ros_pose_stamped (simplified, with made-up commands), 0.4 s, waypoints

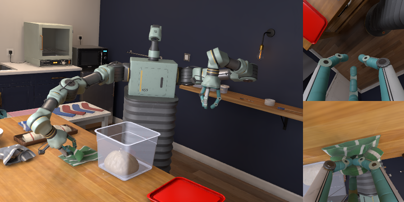R 474 -400 947, -44 52 -73, -88 -11 46, 1, tips 0 -10 145, 7 2 144, -8 3 144. L 424 244 1199, 7 -5 -100, -88 -48 -4, 30, tips 0 23 146, 20 -12 147, -20 -11 147. Base. Camera 1849 -193 1579, -96 11 -25, 9 99 9
right_pose: {position: {x: 0.4739, y: -0.3997, z: 0.9471}, orientation: {x: -0.647, y: 0.667, z: 0.369, w: 0.025}}
right_gripper: {position: 0.0011}
right_thumb: {thumb_x: 0.0000, thumb_y: -0.0098, thumb_z: 0.1446}
right_index: {index_x: 0.0068, index_y: 0.0020, index_z: 0.1438}
right_middle: {middle_x: -0.0084, middle_y: 0.0029, middle_z: 0.1436}
left_pose: {position: {x: 0.4240, y: 0.2444, z: 1.1988}, orientation: {x: 0.858, y: -0.511, z: 0.042, w: 0.002}}
left_gripper: {position: 0.0302}
left_thumb: {thumb_x: 0.0000, thumb_y: 0.0230, thumb_z: 0.1465}
left_index: {index_x: 0.0201, index_y: -0.0116, index_z: 0.1467}
left_middle: {middle_x: -0.0202, middle_y: -0.0114, middle_z: 0.1466}
base: {forward: 0.0000, left: 0.0000, turn_left: 0.000}

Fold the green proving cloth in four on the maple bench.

right_pose: {position: {x: 0.4757, y: -0.4018, z: 0.9443}, orientation: {x: -0.673, y: 0.652, z: 0.348, w: 0.041}}
right_gripper: {position: 0.0000}
right_thumb: {thumb_x: 0.0000, thumb_y: -0.0043, thumb_z: 0.1421}
right_index: {index_x: -0.0007, index_y: -0.0005, index_z: 0.1403}
right_middle: {middle_x: -0.0009, middle_y: 0.0005, middle_z: 0.1401}
left_pose: {position: {x: 0.4240, y: 0.2445, z: 1.1988}, orientation: {x: 0.858, y: -0.511, z: 0.043, w: 0.002}}
left_thumb: {thumb_x: 0.0000, thumb_y: 0.0227, thumb_z: 0.1465}
left_index: {index_x: 0.0198, index_y: -0.0113, index_z: 0.1467}
left_middle: {middle_x: -0.0203, middle_y: -0.0113, middle_z: 0.1466}
base: {forward: 0.0002, left: 0.0001, turn_left: 0.001}
